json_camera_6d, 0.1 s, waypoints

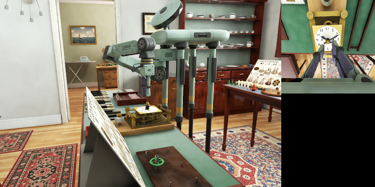R 34 -5 1067, 2 98 21, -27 -20 94, 22. Base. Camera 415, -2 -98 -22
{"arm": {"position": [0.034, -0.005, 1.067], "rotation": [-0.962, 0.077, -0.261, -0.271, -0.199, 0.942], "gripper": 0.022}, "base": [0.000, 0.000, 0.000]}

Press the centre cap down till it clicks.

{"arm": {"position": [0.037, -0.059, 1.076], "rotation": [-0.964, 0.078, -0.256, -0.267, -0.200, 0.943], "gripper": 0.022}, "base": [0.000, 0.000, 0.000]}
